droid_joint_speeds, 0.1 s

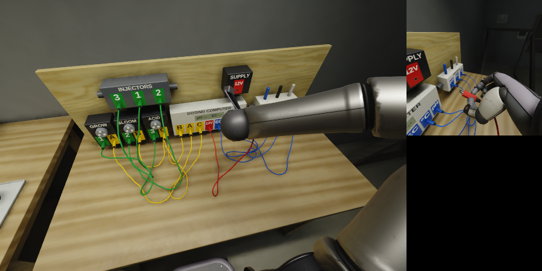R joints 157 39 26 130 69 85 3, 483 -255 250, 72 -10 -69, -10 -99 5, 3, tips 14 27 91, 15 46 93, 5 38 52, -8 37 47. Torso joints 711. Base. Head -12 48. Camera 127 -18 603, 66 -14 -74, -21 -98 0

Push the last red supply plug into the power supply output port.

[-0.62, -0.04, 0.38, -0.94, 0.35, -0.11, -0.85, 1.00, 0.000, 0.000, 0.000, 0.000, 0.000, 0.000, 0.000, 0.000, 0.000, 0.000, 0.000, 0.000, 0.006, 0.000, 0.000, 0.00, 0.00, 0.00]
